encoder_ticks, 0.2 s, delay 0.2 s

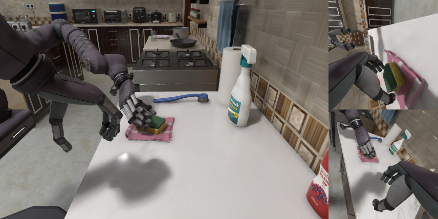R joints 45 14 62 120 -30 28 -8, 550 -149 1061, 0 0 -100, 77 64 0, 60, tips 15 5 139, 21 80 141, 4 79 140, -13 80 136, -27 83 121. L joints 60 57 71 122 -72 15 -75, 655 115 951, 76 -20 -62, 25 97 0, 76, tips 15 4 140, 21 -88 141, 4 -87 141, -13 -88 136, -27 -91 120. Torso joints 538. Camera 713 -488 1306, -1 88 -47, 100 0 -1
2556,2203,2755,3415,1710,2363,1958,60,15,5,139,21,80,141,4,79,140,-13,80,136,-27,83,121,2726,2699,2859,3433,1230,2217,1191,76,15,4,140,21,-88,141,4,-87,141,-13,-88,136,-27,-91,120,538

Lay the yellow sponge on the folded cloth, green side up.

2556,2204,2755,3415,1709,2363,1958,60,15,5,139,21,80,141,4,80,140,-13,80,136,-27,83,121,2771,2686,3047,3377,1410,2465,1159,76,15,4,140,21,-88,140,4,-88,140,-13,-88,136,-27,-91,120,538
